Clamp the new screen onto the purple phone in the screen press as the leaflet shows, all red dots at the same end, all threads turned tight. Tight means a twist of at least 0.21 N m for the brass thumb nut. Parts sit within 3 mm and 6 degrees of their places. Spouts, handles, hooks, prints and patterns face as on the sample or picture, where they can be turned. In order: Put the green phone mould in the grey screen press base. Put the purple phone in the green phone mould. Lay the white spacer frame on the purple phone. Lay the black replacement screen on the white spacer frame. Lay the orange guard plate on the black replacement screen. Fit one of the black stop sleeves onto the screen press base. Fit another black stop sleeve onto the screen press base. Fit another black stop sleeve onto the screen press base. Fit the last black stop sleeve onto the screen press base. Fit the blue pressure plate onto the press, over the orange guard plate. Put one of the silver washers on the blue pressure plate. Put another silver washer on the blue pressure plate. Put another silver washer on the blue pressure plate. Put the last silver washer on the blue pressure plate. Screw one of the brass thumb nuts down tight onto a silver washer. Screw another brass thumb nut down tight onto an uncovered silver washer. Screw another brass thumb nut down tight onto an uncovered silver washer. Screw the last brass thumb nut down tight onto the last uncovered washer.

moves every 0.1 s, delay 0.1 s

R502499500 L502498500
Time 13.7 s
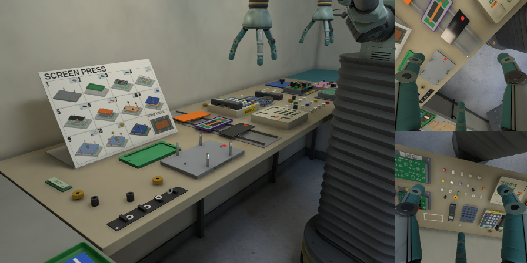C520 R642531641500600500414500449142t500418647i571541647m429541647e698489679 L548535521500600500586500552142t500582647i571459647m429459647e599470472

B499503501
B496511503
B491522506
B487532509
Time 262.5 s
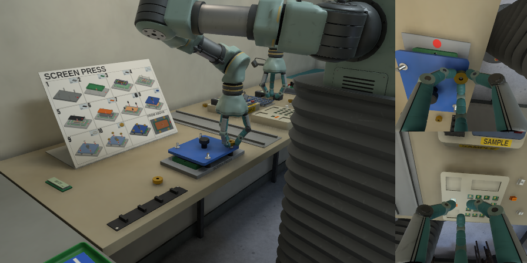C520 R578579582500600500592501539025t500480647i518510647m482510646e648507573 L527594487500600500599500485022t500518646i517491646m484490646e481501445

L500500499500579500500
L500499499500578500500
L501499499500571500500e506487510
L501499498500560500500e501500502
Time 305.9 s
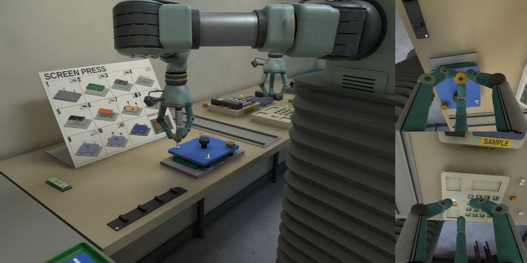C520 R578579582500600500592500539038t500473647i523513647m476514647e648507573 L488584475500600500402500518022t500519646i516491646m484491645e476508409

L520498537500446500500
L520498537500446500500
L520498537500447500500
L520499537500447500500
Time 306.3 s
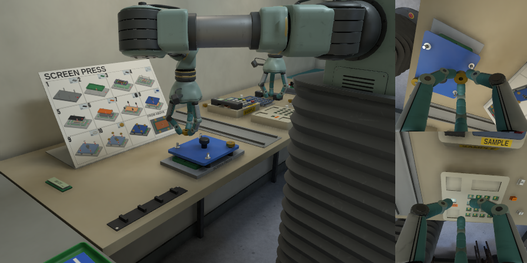C520 R578579582500600500592500539038t500473647i523513647m476514647e648507573 L494584486500600500405500468022t500519646i516491646m484491645e476511418

L520499537500447500500
L520499536500447500500
L520499535500448500500
L516502531501455501500
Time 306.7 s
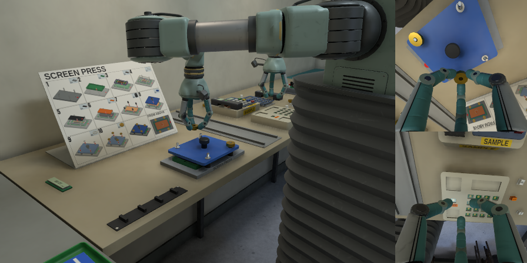C520 R578579582500600500592500539038t500473647i523513647m476514647e648507573 L500584497500600500438500421022t500519646i516491646m484491645e477515431

L513510522501467500500
L508512513501479500500
L504510506
hold
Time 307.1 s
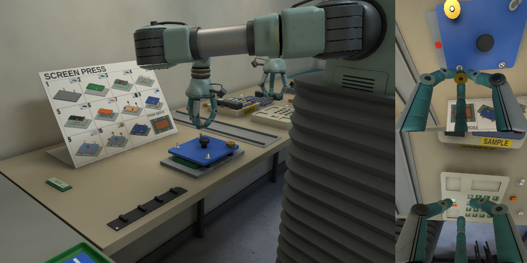C520 R578579582500600500592500539038t500473647i523513647m476514647e648507573 L504586506500600500475500403022t500519646i516491646m484491645e480520440

hold
L501499499
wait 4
L500498498
hold
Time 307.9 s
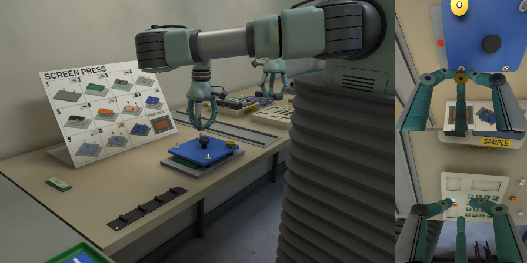C520 R578579582500600500592500539038t500473647i523513647m476514647e648507573 L504587506500600501479501402022t500519646i516491646m484491645e480521440

hold
hold
hold
L501504499499500501500e501499505
L501509499
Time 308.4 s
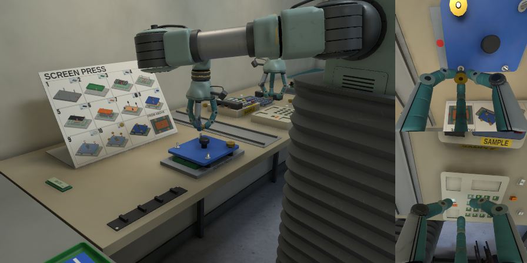C520 R578579582500600500592500539038t500473647i523513647m476514647e648507573 L504587506500600501479501402022t500519646i516491646m484491645e480521440

L501511499
L501509499
L501506499
Lm511506494
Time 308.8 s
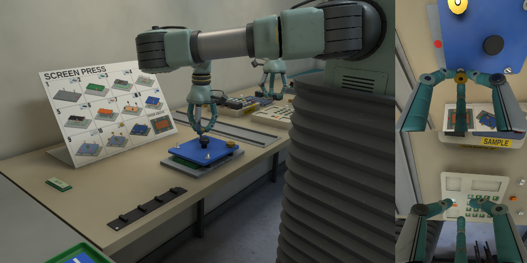C520 R578579582500600500592500539038t500473647i523513647m476514647e648507573 L504591506499600500479499402022t500519646i516491646m484491645e480522441

hold
hold
hold
L501502499i487507494m511506495
L501505499500503500500
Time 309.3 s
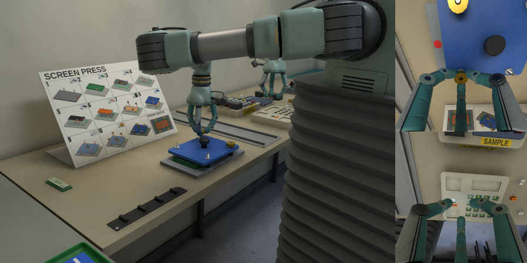C520 R578579582500600500592500539038t500473647i523513647m476514647e648507573 L504591506499600500479499402022t500519646i516491646m484491645e480522441

L501505499500515500500
L500503499500532500500
L501501499500551499500
L501499498500565499500t500495498i492506496m509503497
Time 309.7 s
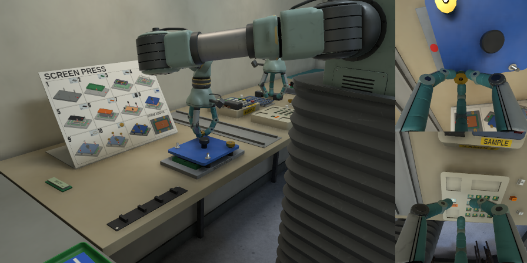C520 R578579582500600500592500539038t500473647i523513647m476514647e648507573 L504593506499600500454499411022t500518645i515490646m483491646e480522441

L501499499500573500500
L501499499500577500500m510502496
L501499499499578500500t500493497i491507495m512503495e501482509
L501499498499579500500t500492496i490508494m513504494
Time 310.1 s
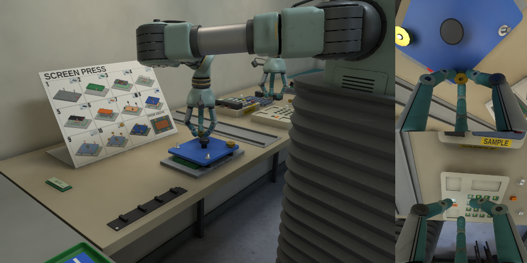C520 R578579582500600500592500539038t500473647i523513647m476514647e648507573 L504593506500600500408500462022t500519646i515490646m482491646e480518442

L501499498499579500500t500491496i489509494m514505494
L501499498500579499500
L501499498500579499500m514504494
L501499498500579499500
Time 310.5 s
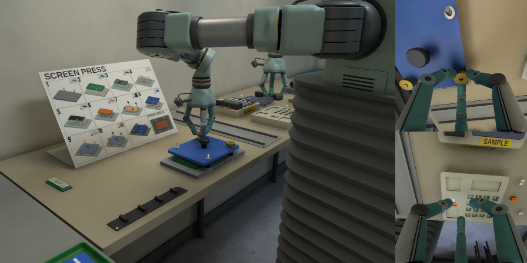C520 R578579582500600500592500539038t500473647i523513647m476514647e648507573 L504593506500600500416500554022t500519646i516491646m483491646e480512444

L501499498500579500500
L501500498500579500500
L501499498500580500500e504483511
L501499498500580500500
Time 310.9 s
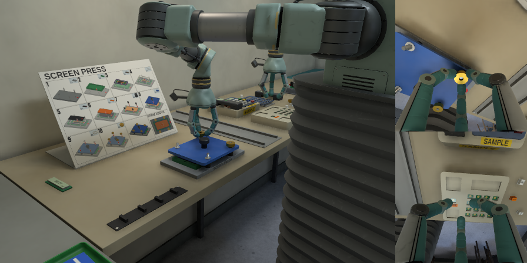C520 R578579582500600500592500539038t500473647i523513647m476514647e648507573 L504593506499600500485500599022t500519646i516491646m484491646e481507445

L501499498500579500500
L501499498499579499500
L500499498499579499500
L500499498499579499500
